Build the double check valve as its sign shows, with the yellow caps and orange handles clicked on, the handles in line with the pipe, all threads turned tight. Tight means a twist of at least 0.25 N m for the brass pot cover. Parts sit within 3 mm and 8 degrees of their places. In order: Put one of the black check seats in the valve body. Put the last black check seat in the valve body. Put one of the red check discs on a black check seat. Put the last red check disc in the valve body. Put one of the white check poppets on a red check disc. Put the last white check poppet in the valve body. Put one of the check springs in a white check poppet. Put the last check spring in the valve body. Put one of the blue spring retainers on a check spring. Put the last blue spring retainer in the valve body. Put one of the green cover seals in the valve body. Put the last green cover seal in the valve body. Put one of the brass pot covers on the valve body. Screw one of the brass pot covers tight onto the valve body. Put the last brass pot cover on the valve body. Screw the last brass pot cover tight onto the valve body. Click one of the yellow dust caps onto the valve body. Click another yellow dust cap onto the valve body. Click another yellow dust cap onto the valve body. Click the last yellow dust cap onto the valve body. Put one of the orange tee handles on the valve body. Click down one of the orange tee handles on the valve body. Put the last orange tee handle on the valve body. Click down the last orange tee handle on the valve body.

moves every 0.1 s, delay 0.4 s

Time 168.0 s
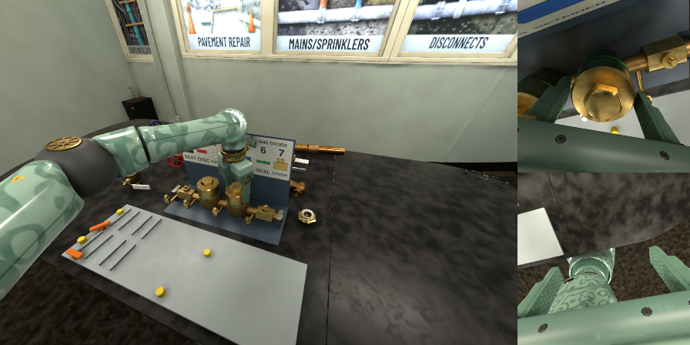C536 R577528272500600501594501466110e627510236 L483601358500600500574500433080e432543307 E506536

L499499499500446500500e504486499
L500499500500446500500
L500499500501450500500
L499499499501469500500
L500499499500490500500
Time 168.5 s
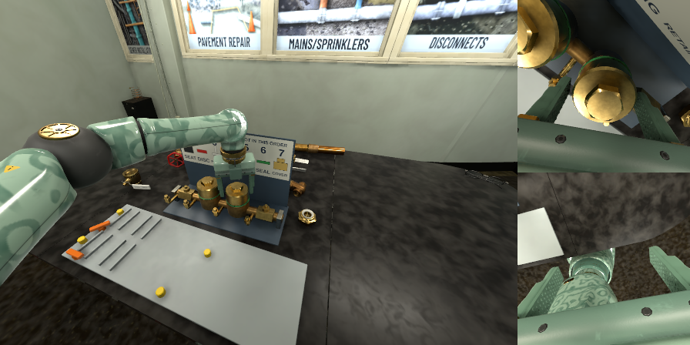C536 R577528272500600501594500466110e627510236 L483601358500600500596500528080e433537307 E506536

hold
hold
L500499500500510500480
L500500500500521500500
L500500499500535500500
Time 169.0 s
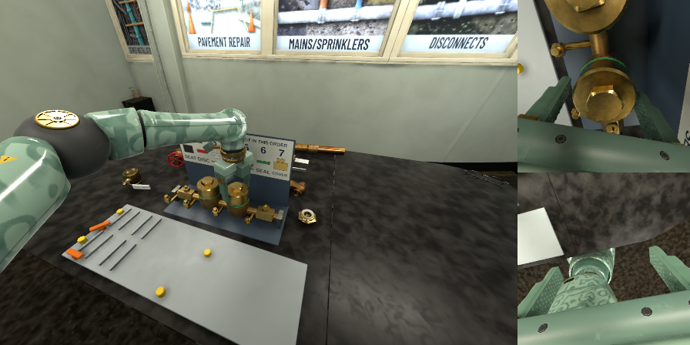C536 R577529272500600501594500466110e627510236 L483601358500600500564500577080e434533306 E506536

L499500499499548500500
L500500499499554500500
L500500499499554500500e498509500
L500500499499553500500
L500500499499554500500
